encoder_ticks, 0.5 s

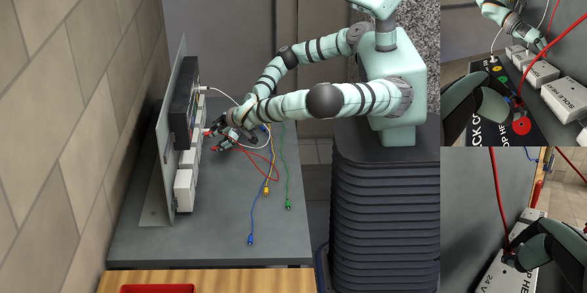R joints 68 38 -75 90 32 -32 -2, 597 0 56, 79 0 -62, -1 100 0, 2, tips 12 29 104, 13 50 105, 6 38 53. L joints 112 71 -115 107 33 -6 15, 598 160 219, 79 1 -62, -1 100 0, 2, tips 15 -29 104, 13 -49 105, 6 -38 53. Torso joints 246. Base. Camera 419 1623 1117, 9 -83 -54, -100 -6 -7
2821,2477,1200,3075,2407,1683,2024,2,12,29,104,13,50,105,6,38,53,3321,2850,737,3263,2420,1984,2214,2,15,-29,104,13,-49,105,6,-38,53,246,0,0,2048

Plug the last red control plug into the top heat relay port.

2819,2476,1200,3073,2404,1685,2024,0,17,56,91,18,24,92,6,38,53,3317,2850,741,3266,2420,1979,2216,0,15,-56,92,19,-23,91,6,-38,52,246,0,0,2048
